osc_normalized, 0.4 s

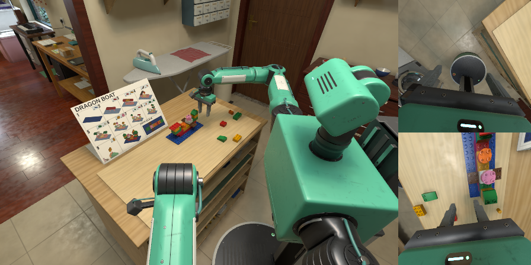R 402 -541 128, 0 0 -100, 85 -53 0, 44. L 412 176 253, 0 0 -100, 10 -99 0, 110. Base. Camera 354 414 792, 6 -76 -65, -99 -10 3

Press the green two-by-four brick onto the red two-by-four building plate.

[-0.482, -0.338, -0.125, 0.002, -0.004, 0.015, 0.20, 0.000, 0.000, 0.000, 0.000, 0.000, 0.000, -1.00, 0.000, 0.000, 0.000]
